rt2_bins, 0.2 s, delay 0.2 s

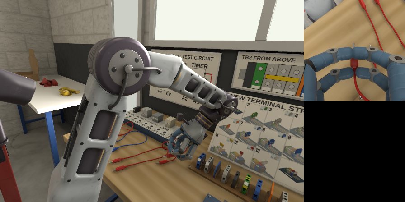R 664 -65 886, -47 39 -79, 65 76 0, 0, tips 18 -8 130, 18 3 131, -18 9 131, -18 -9 131. Base. Camera 247 -312 1246, 72 62 -32, 66 -75 5

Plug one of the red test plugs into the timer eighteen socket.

0 134 127 135 107 111 92 255 128 128 128 128 127 127 128 127 127 128 129 127 128 128 128
